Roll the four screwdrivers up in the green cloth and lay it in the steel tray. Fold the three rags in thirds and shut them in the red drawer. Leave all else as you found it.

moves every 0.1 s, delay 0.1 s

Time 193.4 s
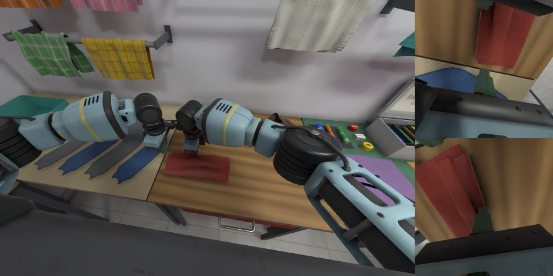C551 R486630332500600500514500599000e549564288 L457621332500600500485499401000e390562295 E508550

R500507500e499500500
R500506498 L500500500
R500505495
R500504492
R499502490
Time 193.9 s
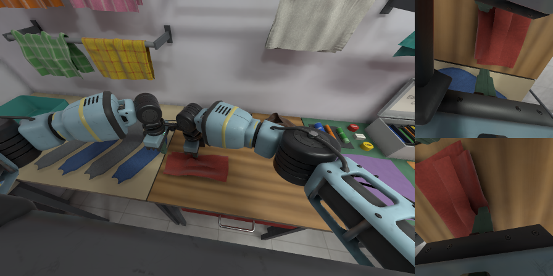C551 R486632331500600500514500599000e550564288 L457621332500600500485499401000e390561295 E508550

R499500488
R499500487
R499500487
R499500488
R500500489
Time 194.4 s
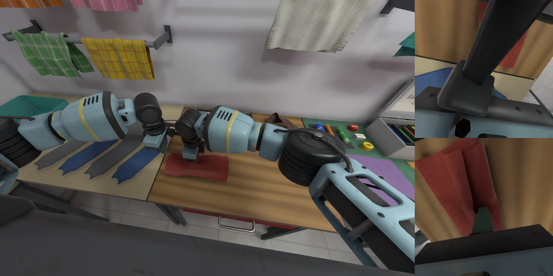C551 R485632325500600500514500599000e553565288 L457621332500600499485499401000e390561295 E508550

R500500489
R500500489
R501499490
R503500492
R504500493
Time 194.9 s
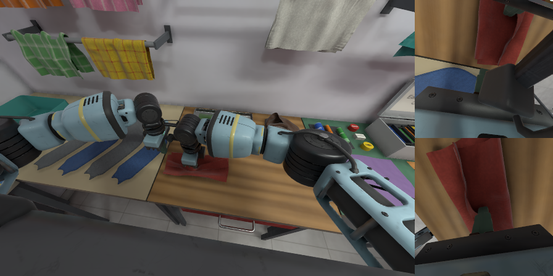C551 R485632319500600500514500599000e556566288 L457621332500600499485499401000e390561295 E508550

R505500495
R508500496
R511500497
R513500497e512496501
R514500497
